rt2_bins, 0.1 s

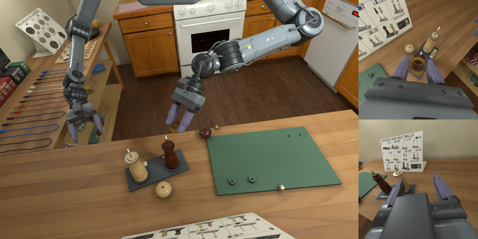R 581 -171 187, 70 69 -18, 70 -71 0, 78. L 496 137 209, 65 -33 -68, -45 -89 -1, 46. Base. Camera 898 328 686, -64 -28 -71, -29 95 -11

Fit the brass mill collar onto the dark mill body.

0 128 128 128 128 128 128 43 134 125 128 128 129 126 158 128 128 128
